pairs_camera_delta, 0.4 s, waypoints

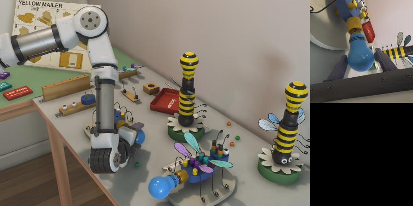R -58 105 1130, 31 -19 93, 30 -91 -28, 68. Base. Camera 1493, 0 -86 -51

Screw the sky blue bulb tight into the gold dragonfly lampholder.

position x=+0 y=+0 z=+0 rotation rx=+1.7 ry=+1.2 rz=-2.0 grip=-13 | base forward=+0 left=+0 turn_left=+0.0
